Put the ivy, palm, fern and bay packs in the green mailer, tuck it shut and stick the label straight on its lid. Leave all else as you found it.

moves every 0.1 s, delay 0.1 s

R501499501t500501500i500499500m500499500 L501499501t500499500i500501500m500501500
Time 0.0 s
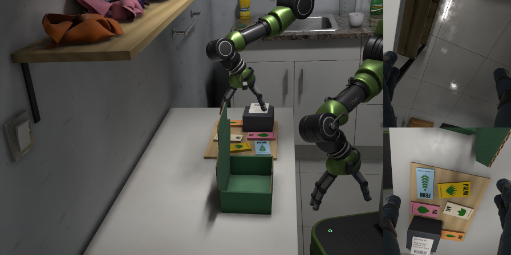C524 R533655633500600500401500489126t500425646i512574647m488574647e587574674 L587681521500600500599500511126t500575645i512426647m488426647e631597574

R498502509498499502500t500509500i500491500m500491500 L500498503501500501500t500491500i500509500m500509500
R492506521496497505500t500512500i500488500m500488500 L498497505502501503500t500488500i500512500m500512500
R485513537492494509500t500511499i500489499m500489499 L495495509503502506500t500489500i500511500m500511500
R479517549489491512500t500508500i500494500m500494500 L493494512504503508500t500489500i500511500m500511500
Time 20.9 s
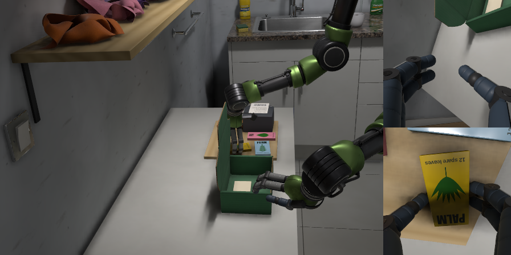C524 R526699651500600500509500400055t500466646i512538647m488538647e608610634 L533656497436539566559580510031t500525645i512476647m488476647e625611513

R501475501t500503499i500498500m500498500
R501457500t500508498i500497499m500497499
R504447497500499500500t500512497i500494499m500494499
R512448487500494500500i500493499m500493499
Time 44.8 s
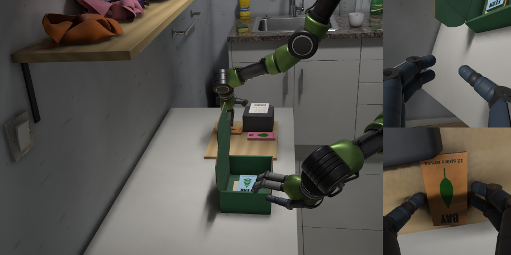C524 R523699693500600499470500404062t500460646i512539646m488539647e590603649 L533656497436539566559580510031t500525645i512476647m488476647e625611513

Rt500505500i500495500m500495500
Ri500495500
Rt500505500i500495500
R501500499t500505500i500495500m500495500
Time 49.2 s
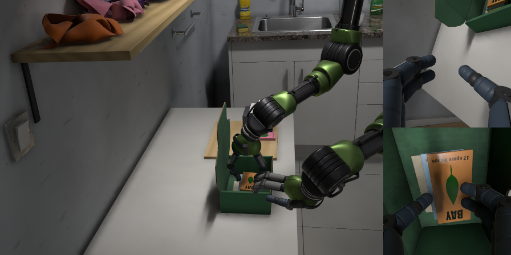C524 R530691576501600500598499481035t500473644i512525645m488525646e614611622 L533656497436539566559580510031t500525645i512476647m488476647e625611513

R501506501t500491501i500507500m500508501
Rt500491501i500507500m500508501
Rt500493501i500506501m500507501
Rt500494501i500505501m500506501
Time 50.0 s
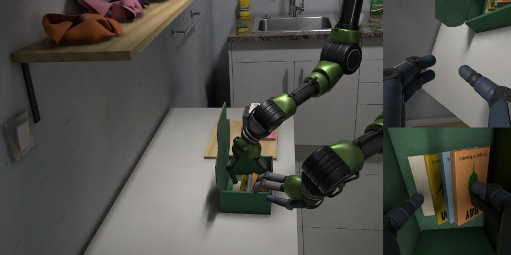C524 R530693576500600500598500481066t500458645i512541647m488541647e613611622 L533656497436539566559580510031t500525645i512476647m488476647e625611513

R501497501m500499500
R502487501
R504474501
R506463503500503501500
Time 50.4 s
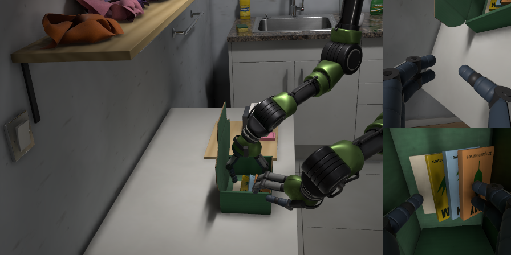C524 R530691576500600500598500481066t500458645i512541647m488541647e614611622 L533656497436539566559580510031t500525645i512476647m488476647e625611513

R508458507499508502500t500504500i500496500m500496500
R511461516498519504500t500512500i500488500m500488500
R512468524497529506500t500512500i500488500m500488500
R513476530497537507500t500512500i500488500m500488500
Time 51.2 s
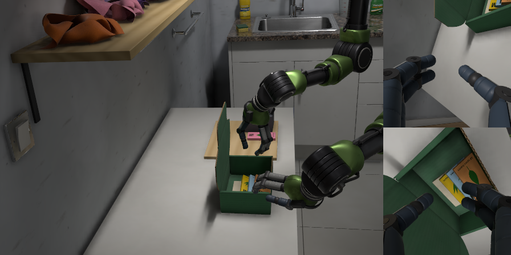C524 R536671591486599497568508427036t500473645i512527646m488526646e625613630 L533656497436539566559580510031t500525645i512476647m488476647e625611513

R510487533494542507500t500501500m500498500
R509488533491541505500t500502500
R507488533488540504500t500506499i500496499m500495499
R505489533485539503500t500501500i500499500m500499500
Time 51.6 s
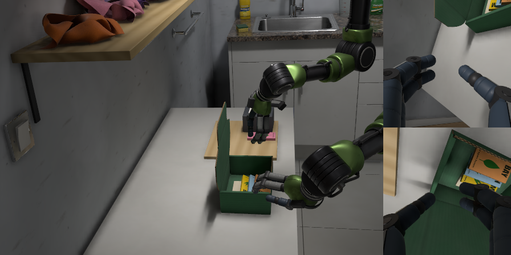C524 R539666603477597497522503403032t500476645i512524646m488524646e628613633 L533656497436539566559580510031t500525645i512476647m488476647e625611513

R503490532482538503500t500498501 L500499502
R501490531478536502500m500502501 L495499507499500498500
R499491530475534502500 L488498514499500495500
R498492529474532502500m500501500 L481498521498500492500
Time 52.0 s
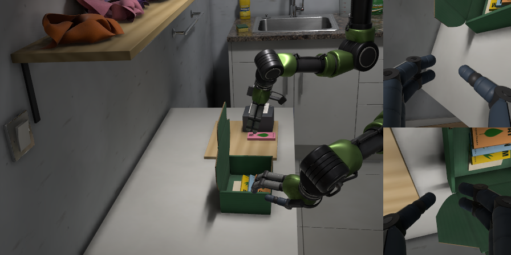C524 R539662614471595486477479405031t500475646i512523646m488523647e631613634 L532656498436540566560579510031t500525645i512476647m488476647e624611513

R498492529473532502500 L476498526498500490500
R497492528472532502500 L473498530497500489500
R497492528472532502500 L470497532497500488500
R496493526472531501500 L469497533497500488500
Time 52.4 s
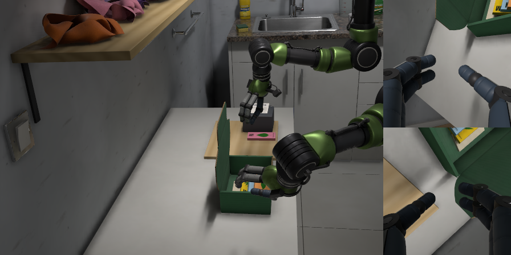C524 R537660623461587468444451434032t500475646i512523646m488524647e634613634 L522656507442549565570571509031t500525645i512476647m488476647e619610512

R494493523473532501500 L469497533497500488500
R489494518473532499500 L470497534497501488500
R485495513473532497500 L471498534497501488500
R478497507473532495500 L474498533497500489500
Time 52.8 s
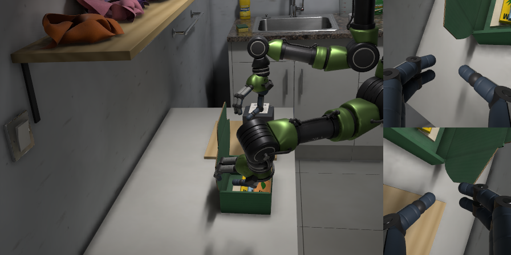C524 R533657631448575459425437480032t500475646i512523646m488524647e634613633 L511655518450559564580560506031t500525645i512476647m488476647e607607511

R474497501474531493500 L479500531498500491500
R474498496477526493500 L487501528498500494500
R478498495481520493500 L493502524499500496500
R486499496488512496500 L498501516
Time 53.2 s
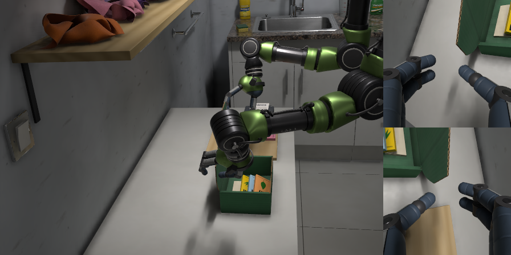C524 R524656630439567458421445526032t500475646i512523646m488524647e627613634 L503656528457566562586551505031t500525645i512476647m488476647e596602513

L500500508500500499500
hold
hold
hold
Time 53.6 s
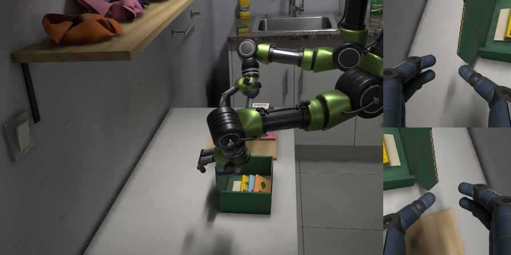C524 R521656630438566457421450536032t500475646i512523646m488524647e624613635 L502656531458566562586550505031t500525645i512476647m488476647e595602514

R510500500507494502500t500492500i500509500m500508500
R520501500513488505500t500486500i500515500m500514500
R530503498521480507500i500513500
R535505495526475508500t500498500i500502500m500502500
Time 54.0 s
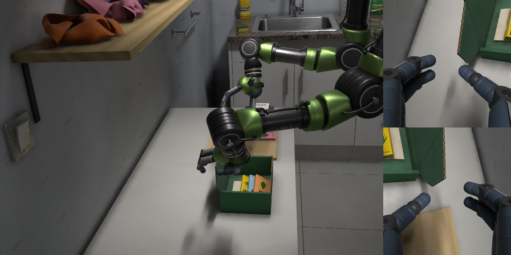C524 R525657630439568458421444524051t500466646i512533646m488533647e627613634 L502656531458566562587550505031t500525645i512476647m488476647e594602514

R535506489529471508500t500494500i500506500m500506500
R531507482529470506500t500487500i500513500m500514500
R525509474529470503500t500478500i500522500m500522500
R519511467530470501500t500475500i500525500m500526500
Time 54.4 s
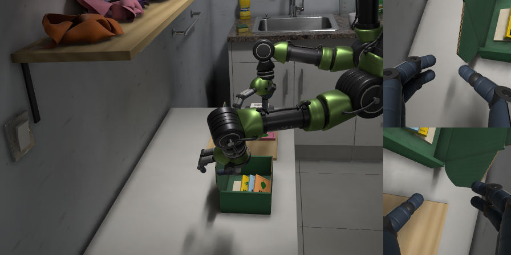C524 R537659626446575463427436476072t500455646i512544647m488544647e638612632 L502656531458566562586550505031t500525645i512476647m488476647e594602514

R513513460530470499500t500479500i500520500m500521500
R509514454530470497500t500488499i500513499 L501499500
R506516448530470495500t500495499m500505499
R504519444529471494500
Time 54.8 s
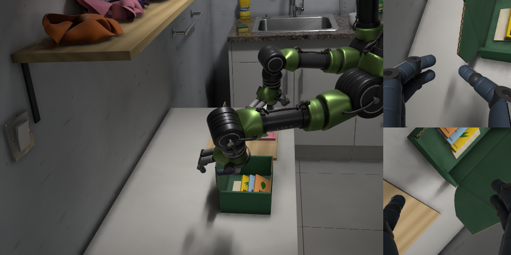C524 R542664612458587475445454430120t500431646i512568647m488568647e640612636 L502656531458566562586550505031t500525645i512476647m488476647e594601514

R499522442525473493500i500501500
R495525441522476491500
R491528441517481489500
R488528444513485488500
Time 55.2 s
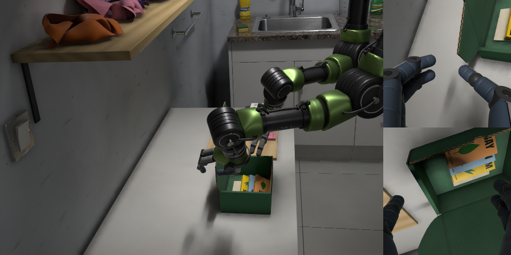C524 R543673592470595493470484406122t500430645i512569646m488569646e626613631 L502656531458566562586550505031t500525645i512476647m488476647e594602514

R488525453509489490500
R491520464507492492500
R496512479504496495500
hold
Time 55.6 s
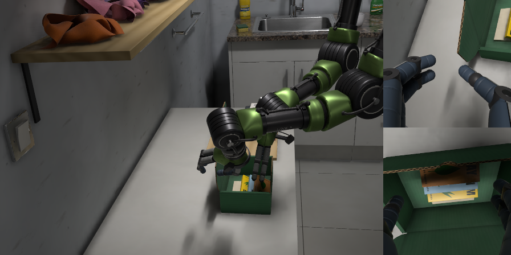C524 R539682576482598503481499402122t500430645i512569646m488569646e610609616 L502656531458566562586550505031t500525645i512476647m488476647e595602514

hold
hold
hold
hold
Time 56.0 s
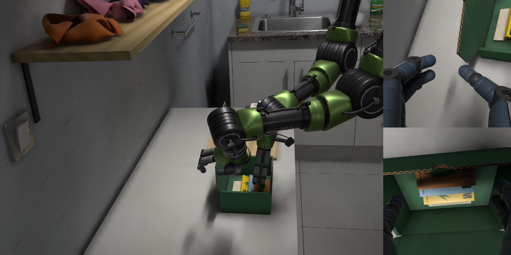C524 R539683574483598503482500402122t500430645i512569646m488569646e607608613 L502656531458566562586550505031t500525645i512476647m488476647e595602514

hold
R500510501
R501521501
R501529502
R501530501
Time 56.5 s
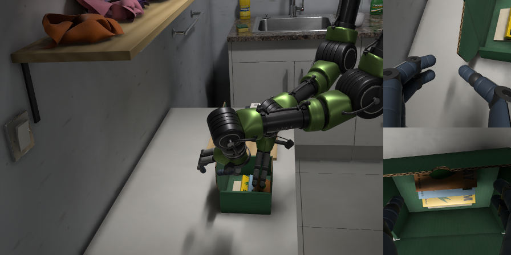C524 R539686575483598503482500402122t500430645i512569646m488569646e607607612 L502656531458566562586550505031t500525645i512476647m488476647e595602514

R501526501
R502520501t500504500i500495500m500495500
R501511501t500505500
R501506501t500505500i500495500m500495500
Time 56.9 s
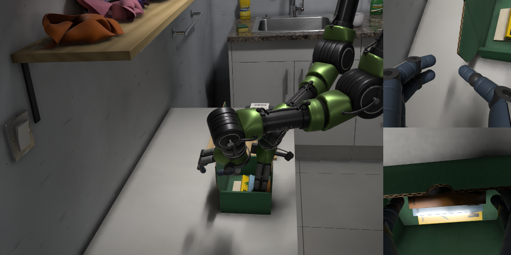C524 R539696575483598503482500402120t500431645i512568647m488567647e604606609 L502656531458566562586550505031t500525645i512476647m488476647e595602514

Rt500505500i500495500m500495500
Rt500505500i500495500m500495500
Rt500500501i500495500m500495500
Rt500503501i500498501m500498501
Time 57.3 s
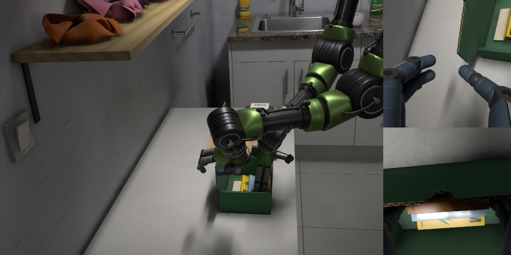C524 R539697575483598503482500402108t500437645i512562647m488561646e603606609 L502656531458566562586550505031t500525645i512476647m488476647e595602514

Rt500508501i500497501m500496501
R501498501t500513501i500494501m500494501
R499494501i500492501m500492501
R496490502t500511501i500490501m500490501
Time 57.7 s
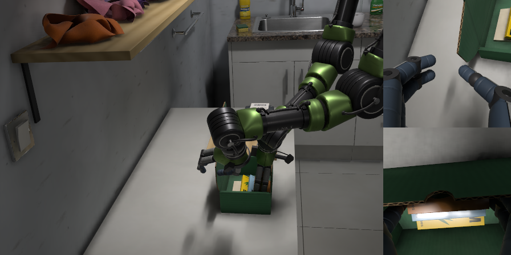C524 R539697575483598503482500402105t500439646i512561647m488561647e603606609 L502656531458566562586550505031t500525645i512476647m488476647e595602514

R491488503500500498500m500489501
R487488504499500496500
R482488505498500494500m500491501
R479488506498500492500
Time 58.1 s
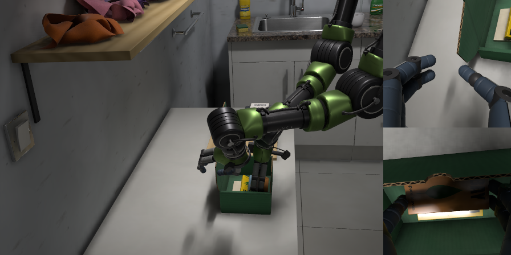C524 R536694575485599503482500402104t500439645i512560647m488560647e602605609 L502656531458566562586550505031t500525645i512476647m488476647e595602514

R479489507498500492500
R480490506498500493500
R488493504499500495500
hold
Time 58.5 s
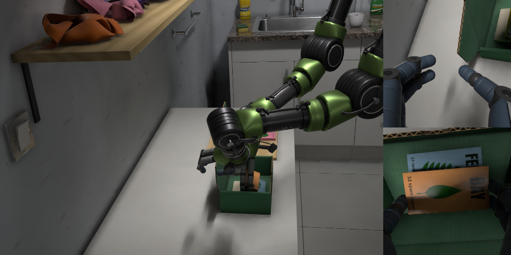C524 R529690577495600501482500402104t500439645i512560647m488560646e593601607 L502656531458566562586550505031t500525645i512476647m488476647e595602514

hold
hold
hold
hold
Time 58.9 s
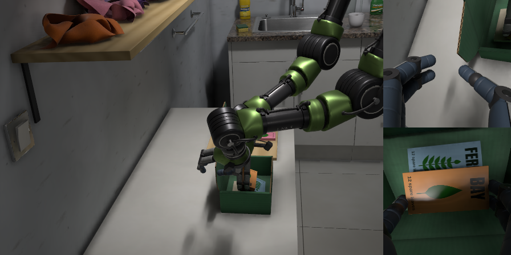C524 R528690577497600501482500402104t500439645i512560647m488560646e591600606 L502656531458566562586550505031t500525645i512476647m488476647e595602514

R499502501499500498500
R498505501499500496500
R498505501
R500504501t500508501i500493501m500493501
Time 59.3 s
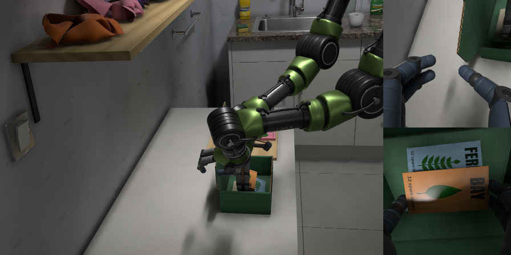C524 R527690577499600500482500402104t500439645i512560647m488560646e589599605 L502656531458566562586550505031t500525645i512476647m488476647e595602514

Rt500503500i500498500m500498500
Rt500499500i500501500m500501500
Rt500498500i500502500m500502500
Rt500497500i500503500m500503500
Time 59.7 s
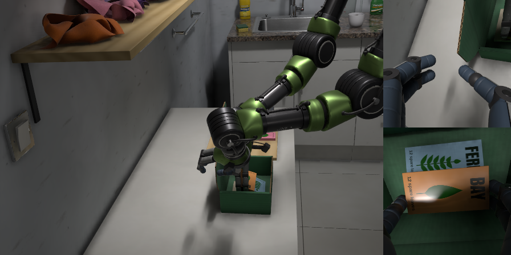C524 R527692577500600500482500402106t500438645i512561646m488561646e587598604 L502656531458566562586550505031t500525645i512476647m488476647e595602514

Rt500496500i500504500m500504500
Rt500495500i500504500m500504500
hold
hold
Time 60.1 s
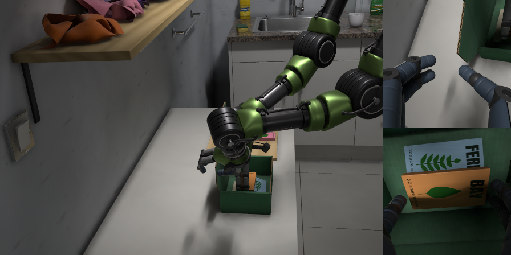C524 R527692577500600500482500402116t500433645i512566646m488566646e587598604 L502656531458566562586550505031t500525645i512476647m488476647e595602514

hold
R501497501
R504487500500500504500
R508474501500499509500t500506500i500495500m500495500
R514463504500498513500t500514500i500487500m500487500
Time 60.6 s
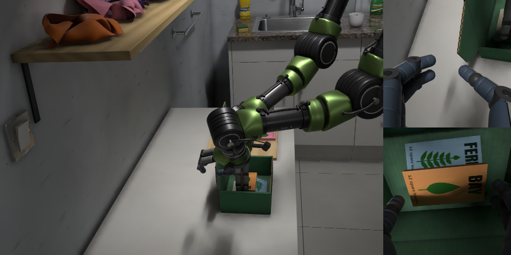C524 R527689577498600500482500402119t500431645i512567646m488567646e589599605 L502656531458566562586550505031t500525645i512476647m488476647e595602514

R518457511500498515500t500514500i500487500m500487500
R524459525501498514500t500513500i500488500m500487500
R528464540501499513500t500514500i500487500m500487500
R530470552500501511500t500513500i500487500m500487500
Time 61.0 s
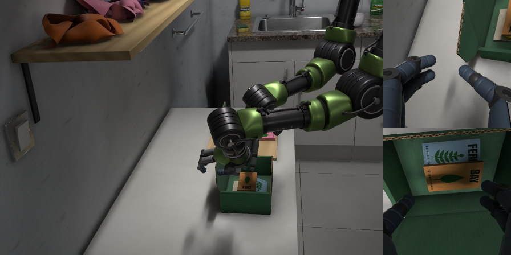C524 R533675582481598499485496401086t500448645i512552646m488551646e606608616 L502656531458566562586550505031t500525645i512476647m488476647e595602514

R529473558497505510500t500513500i500488500m500487500
R524476562489513509500t500513500i500488500m500487500
R518478562482521508500t500512500i500488500m500488500
R510482557475527507500t500512500i500488500m500488500
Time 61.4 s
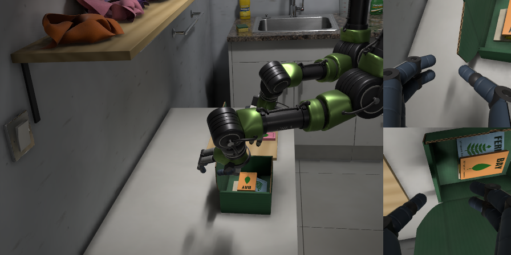C524 R541666603470595493477486404054t500465645i512536646m488535646e626613631 L502656531458566562586550505031t500525645i512476647m488476647e594602514

R504486551472530506500t500504500i500489500m500494500
R500489545470532505500t500504500i500495500m500495500
R499490542469532504500t500500501i500501500m500500501
R497490539469532504500t500504500i500499500m500497500
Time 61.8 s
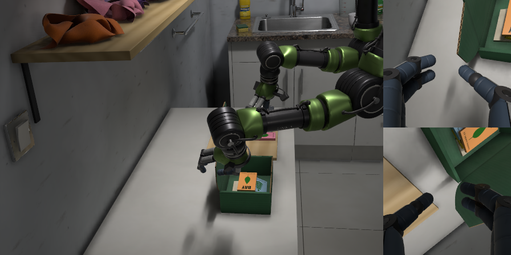C524 R541661620459587474447454429037t500473645i512526646m488527646e639612635 L502656531458566562586550505031t500525645i512476647m488476647e594602514

R495491537469532503500t500502500i500498500
R489492530470532501500t500503499m500497499
R482493522470532498500t500501500m500499500
R472495510470532494500
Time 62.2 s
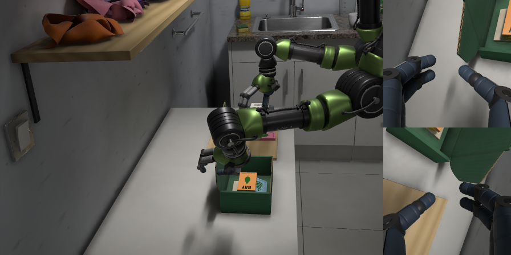C524 R537657632445574462428435477032t500475645i512525646m488524646e640612631 L502656531458566562586550505031t500525645i512476647m488476647e594602514

R464497500470530492500t500499500
R462498492474526491500
R467499489479520491500
R479499492487512494500
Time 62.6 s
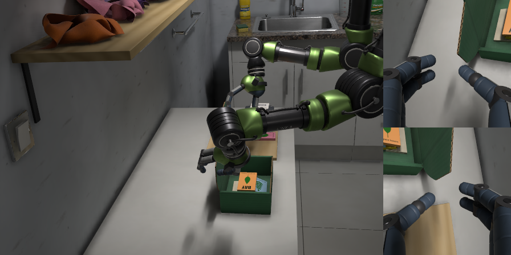C524 R525656631439567459421444526033t500475645i512524646m488524646e629613634 L502656531458566562586550505031t500525645i512476647m488476647e594602514

R491499496
hold
hold
hold
